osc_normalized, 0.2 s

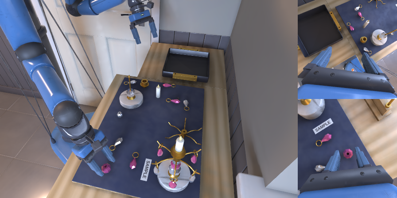R 421 -463 47, 41 -16 -90, -35 -93 0, 48. L 428 144 197, 39 -32 -86, -63 -78 0, 94. Base. Camera 634 -731 668, -16 69 -71, 98 22 0

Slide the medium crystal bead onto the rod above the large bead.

[0.002, -0.001, -0.066, 0.000, 0.000, 0.000, -0.02, 0.000, 0.000, 0.000, 0.000, 0.000, 0.000, -1.00, 0.000, 0.000, 0.000]
